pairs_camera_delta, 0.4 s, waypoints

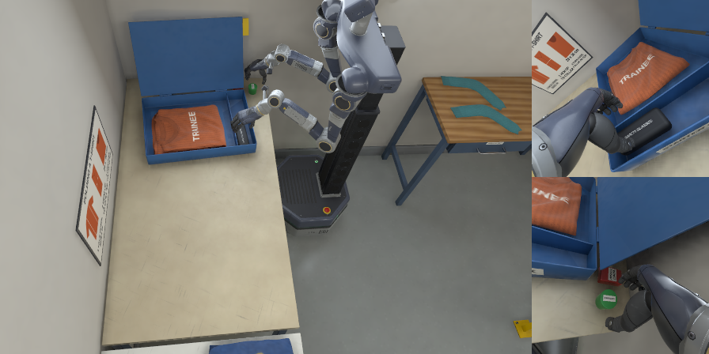R -53 -509 2174, -9 53 84, -94 -32 9, 72, tips 15 4 124, 21 91 125, 4 90 125, -13 91 122, -28 92 108. L -109 -242 1977, -20 54 82, 97 -2 26, 64, tips 15 -7 125, 21 -86 126, 4 -86 125, -13 -86 122, -28 -88 109. Base. Camera 2462, 10 -53 -84

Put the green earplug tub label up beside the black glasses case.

R: position x=-7 y=+5 z=+10 grip=+1 thumb thumb_x=+0 thumb_y=+0 thumb_z=+0 index index_x=+0 index_y=+0 index_z=+0 middle middle_x=+0 middle_y=+0 middle_z=+0 ring ring_x=+0 ring_y=-1 ring_z=+0 little little_x=+0 little_y=-1 little_z=+0 | L: position x=+6 y=+20 z=-21 rotation rx=-0.1 ry=+2.0 rz=+1.1 grip=-1 thumb thumb_x=+0 thumb_y=+0 thumb_z=+0 index index_x=+0 index_y=+1 index_z=+0 middle middle_x=+0 middle_y=+0 middle_z=+0 ring ring_x=+0 ring_y=+0 ring_z=+0 little little_x=+0 little_y=+0 little_z=+0 | base forward=+0 left=+0 turn_left=+0.0
